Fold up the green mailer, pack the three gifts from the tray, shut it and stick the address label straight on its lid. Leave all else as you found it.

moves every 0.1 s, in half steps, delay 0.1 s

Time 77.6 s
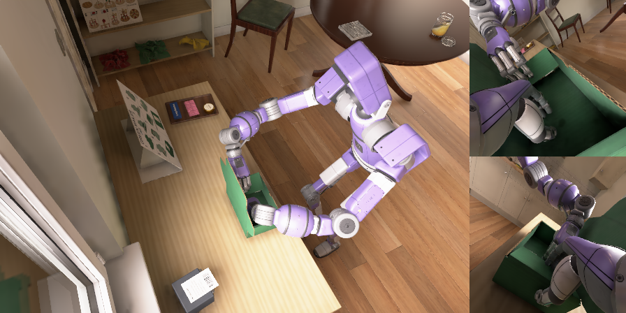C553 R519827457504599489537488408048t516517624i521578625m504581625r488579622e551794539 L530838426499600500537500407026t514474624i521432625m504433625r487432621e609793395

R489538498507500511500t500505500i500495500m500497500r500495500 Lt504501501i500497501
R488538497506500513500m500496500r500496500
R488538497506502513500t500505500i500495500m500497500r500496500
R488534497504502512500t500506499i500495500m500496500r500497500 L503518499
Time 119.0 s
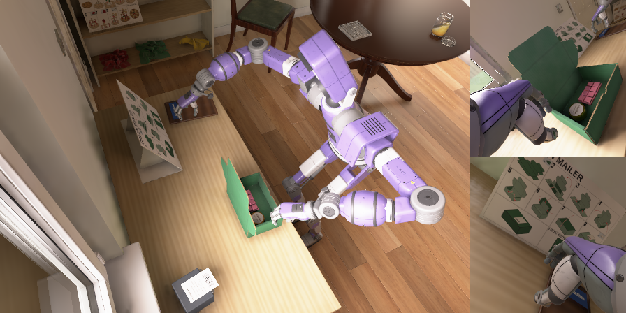C553 R450821555500600500405500468056t515512625i524583625m506583626r490540566e537758600 L555804405479598503597521486031t515476624i521430625m504430625r487429622e656735382

R430510586502502501500e470508469
R426506588
R434510584502502501500
R456508555
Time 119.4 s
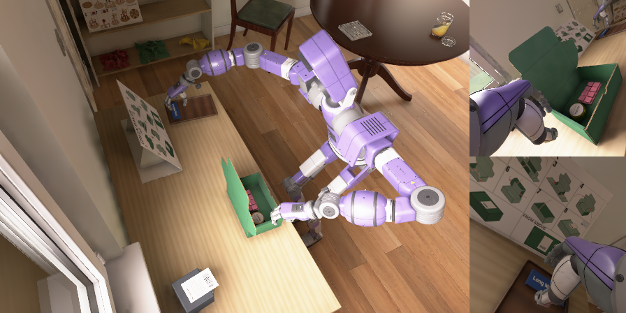C553 R434823575500600500405500469056t515512625i524583625m506583626r490540566e528762590 L555804405479598503597521486031t515476624i521430625m504430625r487429622e656735382

R485504521502502501500
hold
hold
R500536500500498500500t500503500i500497500m500497500
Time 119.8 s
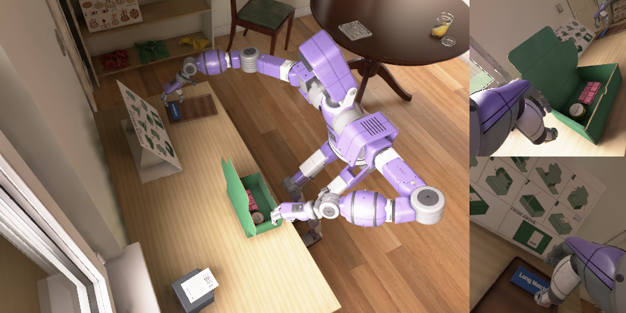C553 R432823577500600500405500470056t515512625i524583625m506583626r490540566e527763588 L555804405479598503597521486031t515476624i521430625m504430625r487429622e656735382

R500568500i500499500m500498500
R500564500t500507499i500497500m500496499r500500499
R500538500t500500499i500499500m500499500r500500501
R500522500t500504500i500497500m500497500r500500499
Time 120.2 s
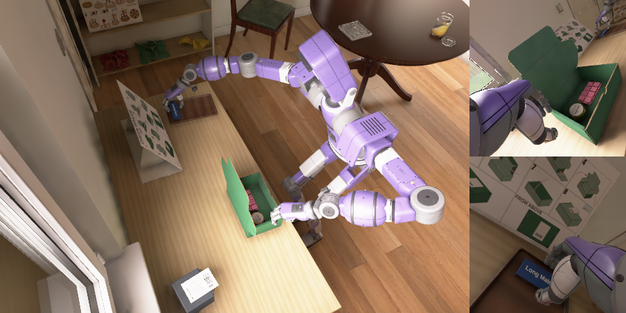C553 R432834577500600500405500469049t515516624i524580625m506579625r490540565e526768585 L555804405479598503597521486031t515476624i521430625m504430625r487429622e656735382

R500520500t500499500i500498500m500499500r500500501
R500514500
hold
hold
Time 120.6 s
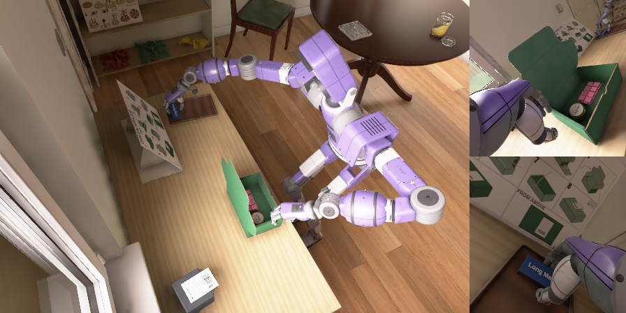C553 R432837577500600500405500469048t515516624i524578625m506578625r490540566e525770583 L555804405479598503597521486031t515476624i521430625m504430625r487429622e656735382

Rt500502500i500497500m500498500
Rt500505500i500495500m500495500
Ri500495500
Rt500504500i500495500m500495500
Rt500503500i500495500m500495500
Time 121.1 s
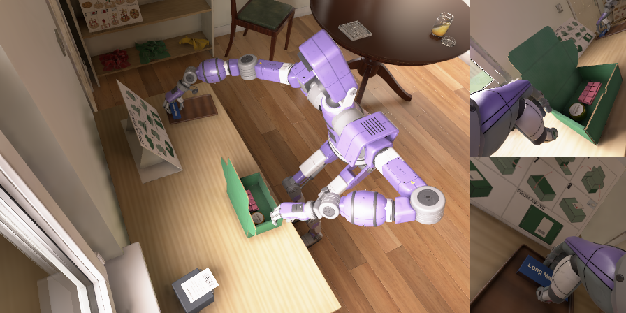C553 R432837577500600500405500469039t515520624i524573625m506574625r490540566e525770583 L555804405479598503597521486031t515476624i521430625m504430625r487429622e656735382

Rt500498500i500499500m500498500
Rt500504500i500499500r500500499
Rt500509499i500497499m500498499r500500497
R500498500t501513498i499495499m500497499
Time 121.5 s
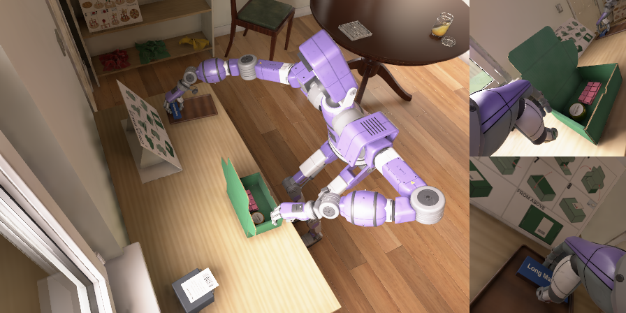C553 R432837578500600500405500469038t515519624i524572626m506572625r490540566e525770583 L555804405479598503597521486031t515476624i521430625m504430625r487429622e656735382

R500490500t501511498m500496499r500500497
R500476500t501512498i499493499m500494499r500500497
R500442500t501511498m500494498r500500497
R500418500r500500497
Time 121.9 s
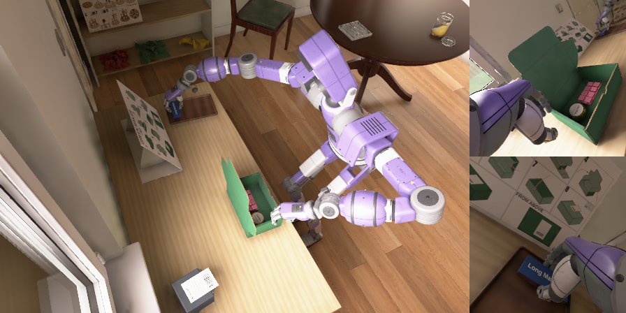C553 R432831577500600500405500469036t515521624i523571626m506572625r490540561e526767586 L555804405479598503597521486031t515476624i521430625m504430625r487429622e656735382

R500436500r500501497
R501476498
Rr500501498
hold
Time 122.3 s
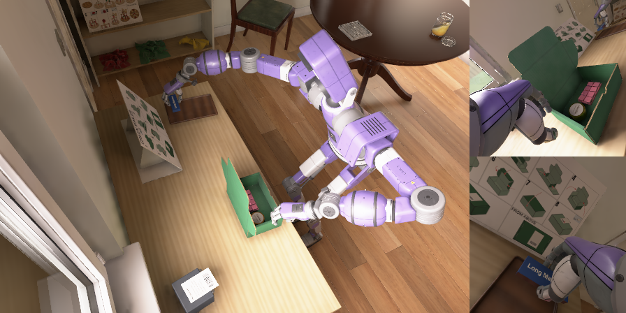C553 R432823577500600500405500469036t515521624i523571626m506571625r490541558e527763588 L555804405479598503597521486031t515476624i521430625m504430625r487429622e656735382

R503500495r500501498
R527494465e520482532
R554490432500498500500
R573490413
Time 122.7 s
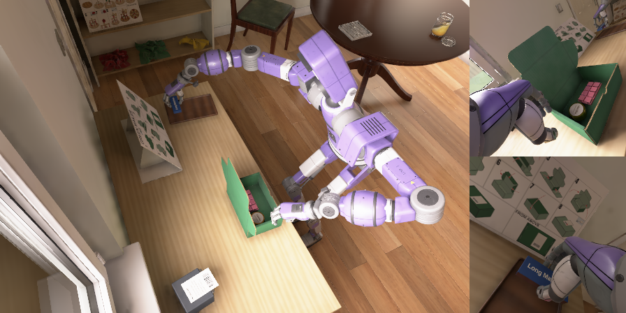C553 R437822571500600500405500468036t515521624i523571626m506571625r490542556e531761594 L555805405479598503597521486031t515476624i521430625m504430625r487429622e656735382

R574488412
R572490411
R572488411498498499500
R573488409
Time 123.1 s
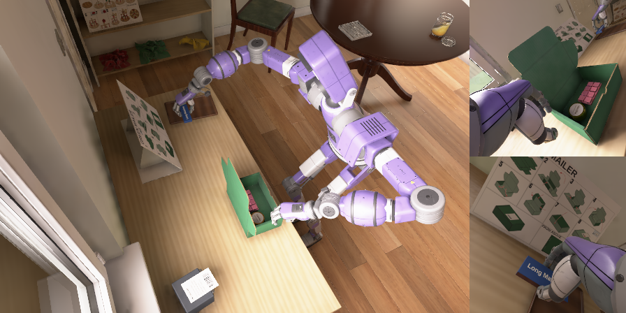C553 R452820552499600500405499468036t515521624i523571626m506571625r490542556e537758600 L555804405479598503597521486031t515476624i521430625m504430625r487429622e656735382

R572488411
R570488410501498498500
R570488410e489498491
R569490411498498499500
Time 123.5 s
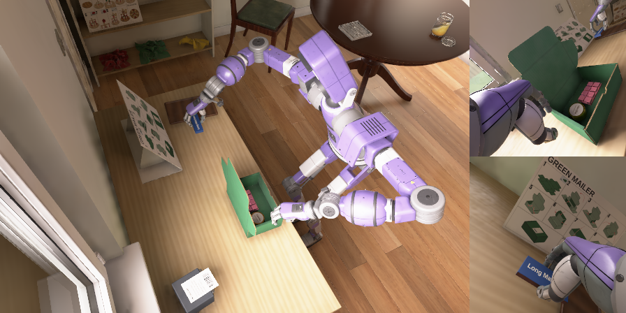C553 R465818536499600501406500467036t515521624i523571626m506571625r490542556e537758601 L555804405479598503597521486031t515476624i521430625m504430625r487429622e656735382

R572488411498498499500
R572490411
R569490411
R569490411500498500500
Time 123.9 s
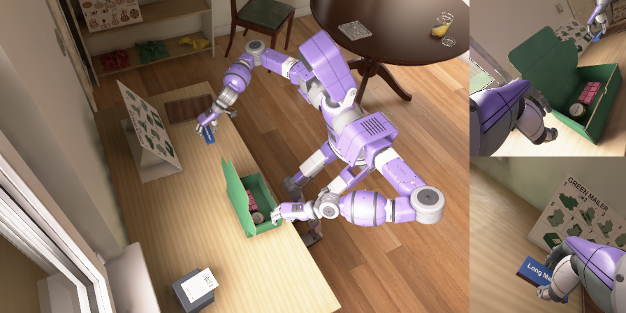C553 R482815515500600500406500466036t515521624i523571626m506571625r490542556e532760594 L555804405479598503597521486031t515476624i521430625m504430625r487429622e656735382

R571488412e458512446
R571488412
R572488411501498498500
R572490411
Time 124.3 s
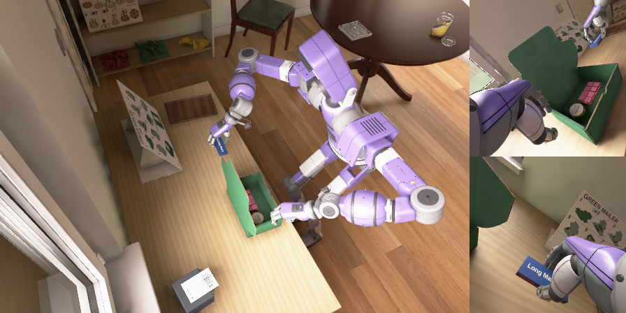C553 R496813497500600500406500465036t515521624i523571626m506571625r490542556e523764582 L555804405479598503597521486031t515476624i521430625m504430625r487429622e656735382

R570488410498498499500
R569490409e462516394
R568492406500498500500e466512385
R560496403e475512378
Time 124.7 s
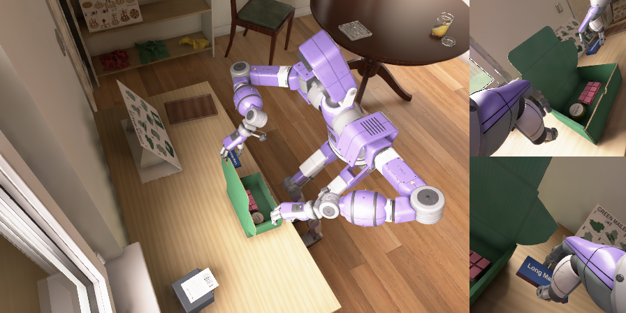C553 R510811478500600500407500464036t515521624i523571626m506571625r490542556e515767561 L555804405479598503597521486031t515476624i521430625m504430625r487429622e656735382

R555500397501498498500e486516376
R546504396e496514377
R541508396500498500500e506510381
R539508395
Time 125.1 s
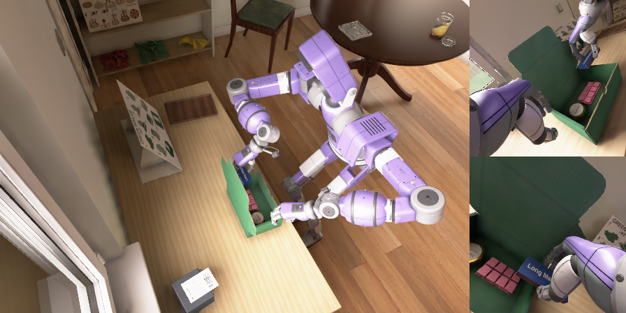C553 R520811459500600501407501464036t515521624i523571626m506571625r490542556e513770541 L555804405479598503597521486031t515476624i521430625m504430625r487429622e656735382

R538508401
R525504438
R509502478
hold
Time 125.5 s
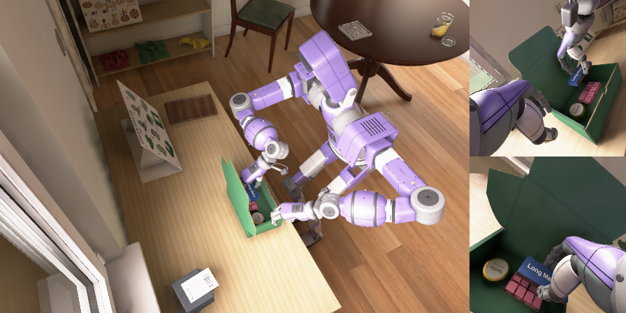C553 R526812443500600501407500463036t515521624i523571626m506571625r490542556e516772520 L555804405479598503597521486031t515476624i521430625m504430625r487429622e656735382

hold
hold
hold
R500534500
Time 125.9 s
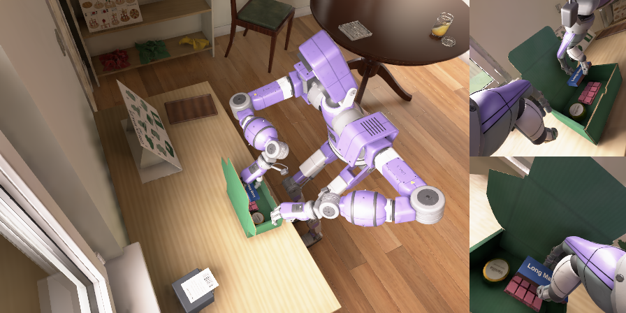C553 R526812443500600500407500463036t515521624i523571626m506571625r490542556e516772520 L555804405479598503597521486031t515476624i521430625m504430625r487429622e656735382

R498568499e507530507
R499586502e511536509
R500580500e512534507
R500560500
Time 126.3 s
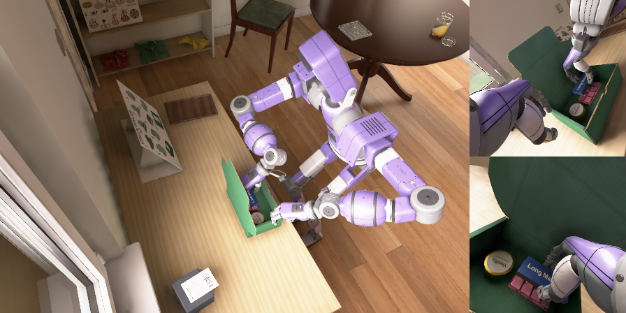C553 R526827443500600500407500463036t515521624i523571626m506571625r490542556e518778522 L555804405479598503597521486031t515476624i521430625m504430625r487429622e656735382

R500536500
R500520500
R500516500t500509498i500495499m500496499r500501500
R500510500t500503500i500498500m500499500
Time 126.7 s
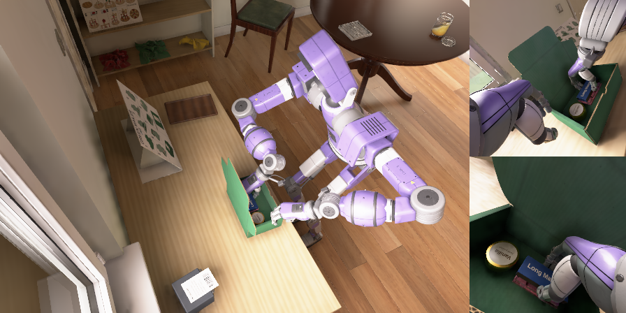C553 R526833443500600500407500463036t515521624i524571626m506571625r490542556e520781522 L555804405479598503597521486031t515476624i521430625m504430625r487429622e656735382

Rt500499500i500501500m500501500r500499500
Rt500499500i500502500m500501500r500499500
Rt500499500i500502500m500502500
Rt500498500i500503500m500502500
Rt500497500i500503500m500503500
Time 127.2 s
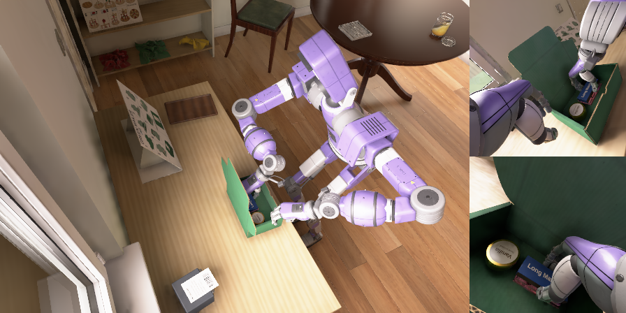C553 R526834443500600500407500463041t515518624i524574626m506574625r490542556e520782522 L555804405479598503597521486031t515476624i521430625m504430625r487429622e656735382

Rt500498500i500503500r500499503
Rm500502500r500499505
Rr500500506
Rr500499506
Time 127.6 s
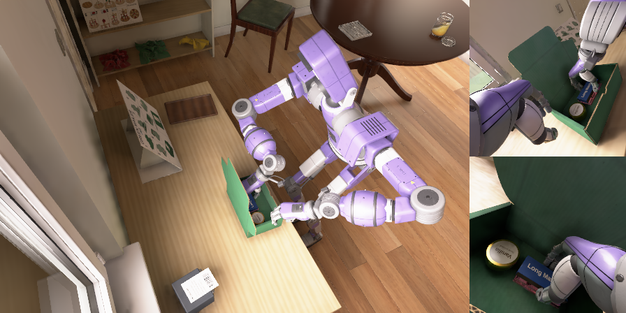C553 R526834443500600500407500463045t515516624i524577626m506577625r490541560e520782522 L555804405479598503597521486031t515476624i521430625m504430625r487429622e656735382

Rr500499505
hold
hold
R500474500
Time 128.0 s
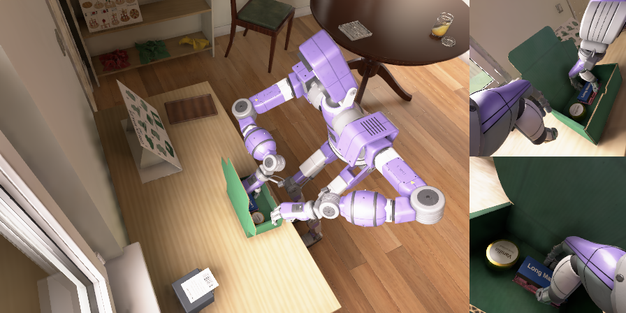C553 R526834443500600500407500463046t515516624i524577626m506577625r490540566e520782522 L555804405479598503597521486031t515476624i521430625m504430625r487429622e656735382

R500444500
R500420500498496503500e483458497
R501408503497492505500e481450500
R500402512497490505500e480450509
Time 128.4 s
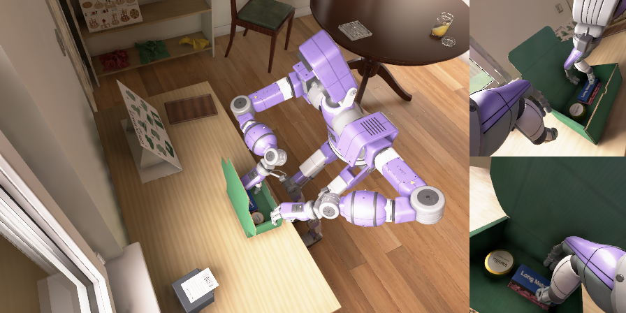C553 R526819443498600499408498460046t515516624i524577626m506577625r490540566e517774522 L555804405479598503597521486031t515476624i521430625m504430625r487429622e656735382

R499402521497490505500e481450519
R497406531499490506500
R497408538499490506500
R497410543497490505500e484446537
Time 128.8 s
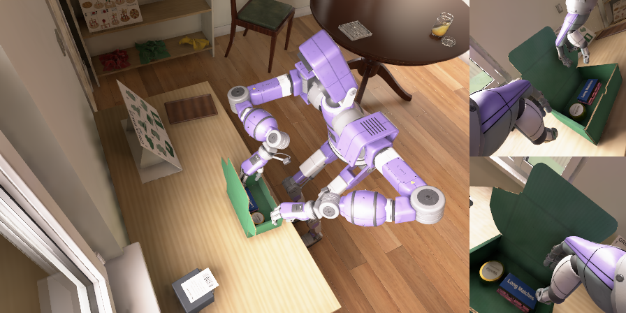C553 R525802448494600497411494455046t515516624i524577626m506577625r490540566e514767525 L555804405479598503597521486031t515476624i521430625m504430625r487429622e656735382

R495410542497490505500e483426546
R494408543497490505500e488418549
R497410543497490505500e494416551
R498412541499490506500e497426554
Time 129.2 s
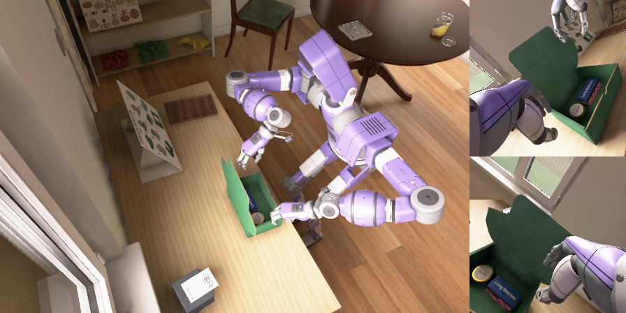C553 R524781458490599493415488448046t515516624i524577626m506577625r490540566e510749537 L555804405479598503597521486031t515476624i521430625m504430625r487429622e656735382

R497408543499490506500e503436552
R497406543497490505500
R496418540497490505500
R497446527
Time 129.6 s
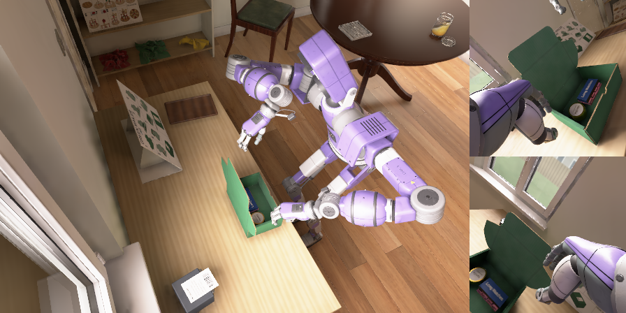C553 R524764465487599490420484443046t515516624i524577626m506577625r490540566e511740546 L555804405479598503597521486031t515476624i521430625m504430625r487429622e656735382

R499482509
hold
hold
R500500500
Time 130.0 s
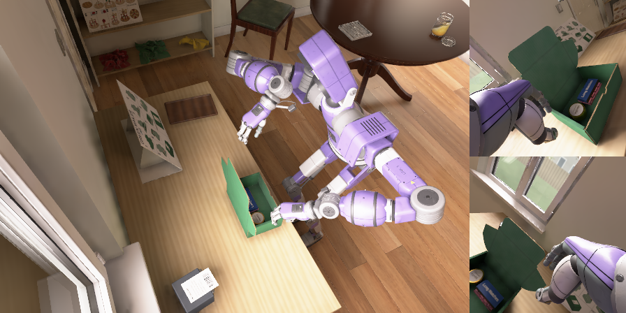C553 R523760467486598490421483442046t515516624i524577626m506577625r490540566e512737549 L555804405479598503597521486031t515476624i521430625m504430625r487429622e656735382

hold
B498502499
B493507498
B486514496
B480522494
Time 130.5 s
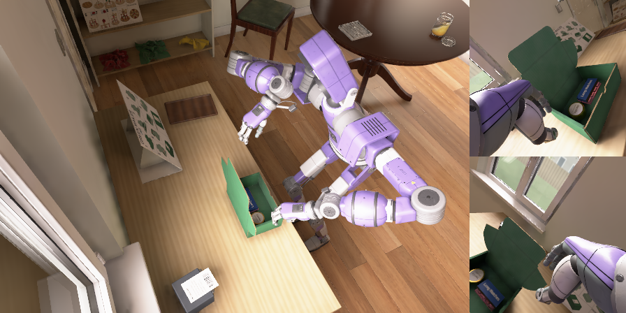C553 R525760467486599490420483442046t515516624i524577626m506577625r490540566e513737549 L557804404480598503597521485031t515476624i521430625m504430625r487429622e657735382

B474528492
B469532491
B467535490
B466535490
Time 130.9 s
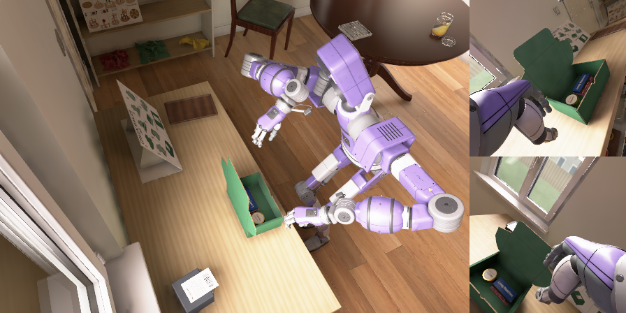C553 R542759463486599490419483444046t515516624i524577626m506577625r490540566e533737545 L572804399479598503596521483031t515476624i521430625m504430625r487429622e671735374

B468534490
B471530491
B476525492
R497502501500498500500 B482519494
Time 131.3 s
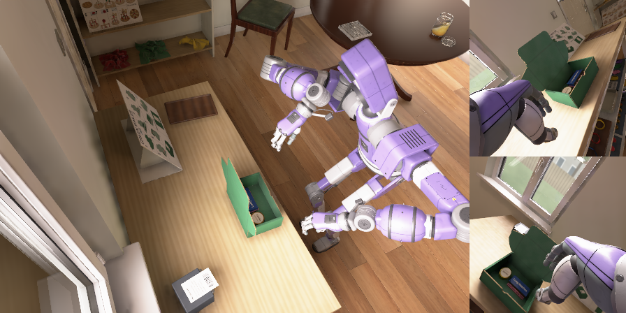C553 R558759459485598491418483446046t515516624i524577626m506577625r490540566e550737541 L586804394479598504596521480031t515476624i521430625m504430625r487429622e685735366

B489512497
hold
hold
hold
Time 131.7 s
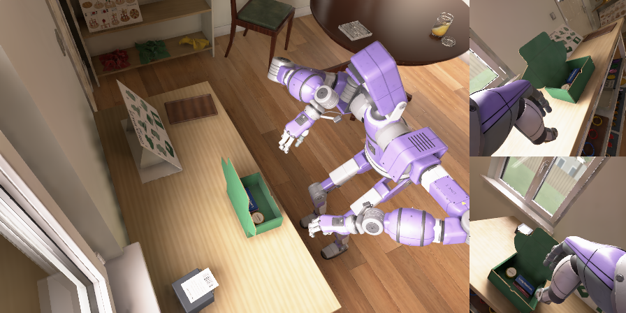C553 R562759457485598491418482446046t515516624i524577626m506577625r490540566e555737540 L589804393479598504596521480031t515476624i521430625m504430625r487429622e688735364

hold
hold
hold
hold
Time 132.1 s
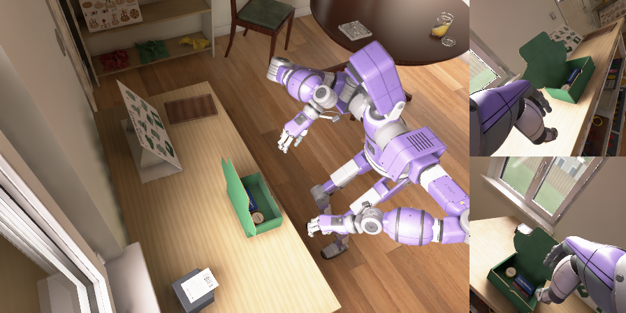C553 R561760457485598491418483446046t515516624i524577626m506577625r490540566e554737540 L589804393479598504596521480031t515476624i521430625m504430625r487429622e687735365

hold
Lt500502501i500497501m500499500
Lt500511502i501487503m500492502r500507497
Lt500523501i502479502m501480502r501525481
Lt501528499i503472498m502471500r502529464
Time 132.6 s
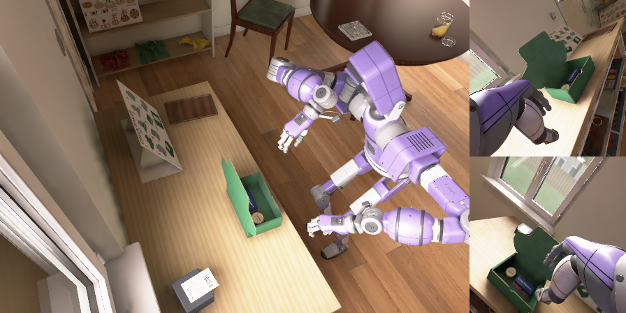C553 R561760458485598491418483446046t515516624i524577626m506577625r490540566e554737540 L589804393480598504596521480053t515487626i522417628m504421627r487441615e688735364

Lt501525497m502473498r503520452
Li501487497r502507468
Li500494499
Lr500499495
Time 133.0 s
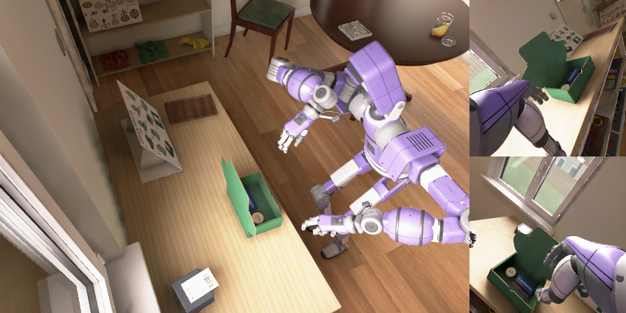C553 R561760458485598491418483446046t515516624i524577626m506577625r490540566e554737540 L589804393480598504596521480096t516511623i524395624m506394625r490461570e688735364

hold
hold
Lr500500499
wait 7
R486504503497504498500t500505500i500495500m500495500 L483486508499496502500t499491501i500508501m500505500
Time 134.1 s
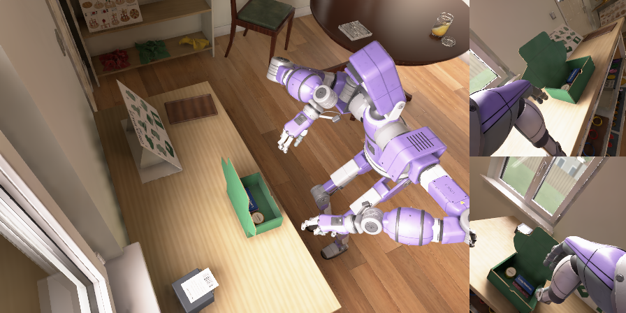C553 R561760458485598491418483446046t515516624i524577626m506577625r490540566e554737540 L589804393480598504596521480096t516512623i524394624m506394625r490460566e688735364

R472510506490508496500t500507499i500496499m500497499 L467472515500492504500t499485501i500514501m500511500e487548490
R465514511489510495500t500502500i500497500m500498500 L459464517500488504500t500485501i500514501m500512500e471518489
R462514512489512495500t500502500i500498500m500498500 L453462518499488506500t500488500i500512500m500512500
R452516513484514495500t501511498i499494499m500494499r500500498 L439450526499486509500t500487500i500512500m500512500
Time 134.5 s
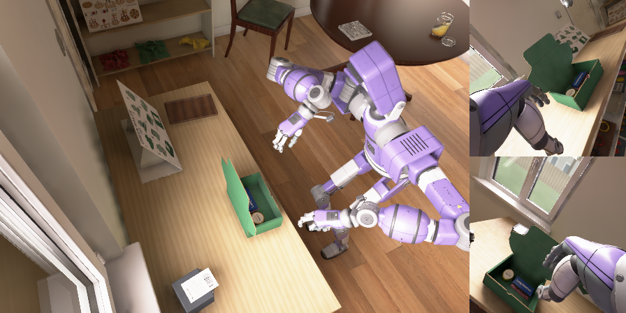C553 R555762459487598485414482453037t515521624i524573626m506573625r490540566e555741546 L581798396477597502596523487071t515495624i523411626m506407625r490460566e682737363

R441522515481518493500t500501500i500499500m500499500r500500501 L424438535500482512500t500486500i500511500m500512500
R435524518479520492500r500500501 L417432538500480512500t500487500i500511500m500512500
R435524518478520491500 L415430539500480512500t500490500i500511500m500512500
R436524516479518492500 L417430538500480512500t500498500i500506500m500511500
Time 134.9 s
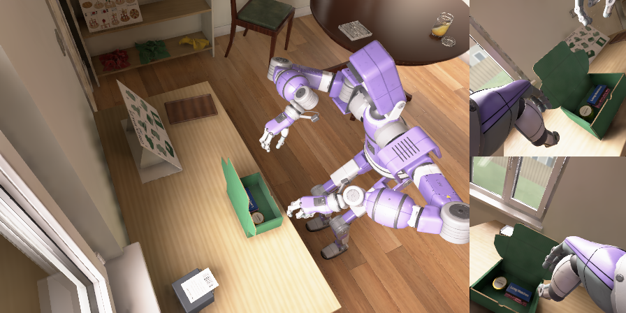C553 R542767462491596472407481468034t515523624i524571625m506572625r490540566e557749555 L564784403470595497595530499040t515480624i523426626m506423625r490460566e663723365

R437524517478518493500i500501500 L420432537500480512500t500498500i500506500m500505500
R436524516478520493500 L417430538499480513500t500497500i500504500m500505500
R436524516479520492500 L417432538499480513500m500504500
R437524517479520492500e513518525 L418432536500480512500t500499500m500501500e423470544
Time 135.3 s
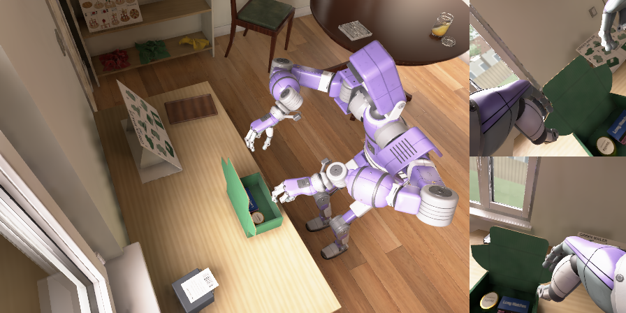C553 R530771464491592461403483481035t515522624i524572625m506572625r490540566e559754560 L549772410463593493592537511032t515477625i523431626m506430625r490460566e649714371

R436526519479520492500 L416434537500480512500t501493498i500504499m500503499r500500499e420494537
R437526517479520492500 L414446536500480512500t500498500i500501500m500501500r500499500e413520533
R441524515479518492500 L410460538497484512500t500495499i500503499m500503499r500500499e404554525
R452518513484514495500 L427482530498488511500t500491498i500504499m500505499r500500497e410608505
